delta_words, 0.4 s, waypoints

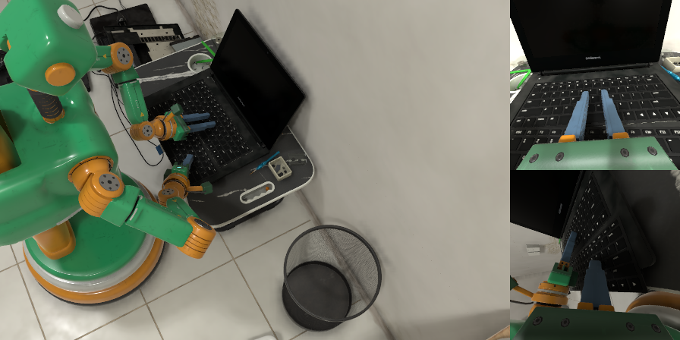R -110 1355 717, 14 56 82, -7 83 -55, 0. L -63 1361 854, 75 46 47, 53 -1 -85, 24. Camera 1649, 5 89 45, 100 -6 0

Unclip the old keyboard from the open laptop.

R right 0 L right 1 down 1 tipaway 0
